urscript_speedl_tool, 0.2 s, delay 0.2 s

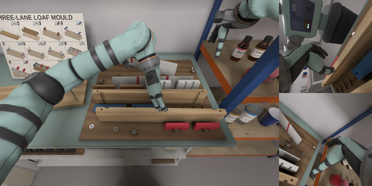R 266 235 413, 0 100 0, 17 0 99, 81, tips 13 -10 103, 18 89 104, 3 90 105. L 72 334 247, 45 89 0, -3 1 100, 42, tips 13 -12 104, 18 -67 105, 3 -67 106. Base. Head 0 40. Camera 467, 0 76 65, 100 0 0

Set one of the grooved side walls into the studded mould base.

speedl(in_tool([0.002, 0.000, 0.000, 0.00, 0.00, 0.00]), a=5) # right
rq_move(0) # right
set_thumb([0.000, 0.000, 0.000]) # right
set_index([0.000, 0.000, 0.000]) # right
set_middle([0.000, 0.000, 0.000]) # right
speedl(in_tool([0.015, 0.001, 0.022, 0.04, 0.00, 0.02]), a=5) # left
rq_move(121) # left
set_thumb([0.000, 0.000, 0.000]) # left
set_index([0.000, 0.000, 0.000]) # left
set_middle([0.000, 0.000, 0.000]) # left
set_base([0.000, 0.000, 0.00])
set_head([0.00, 0.00])
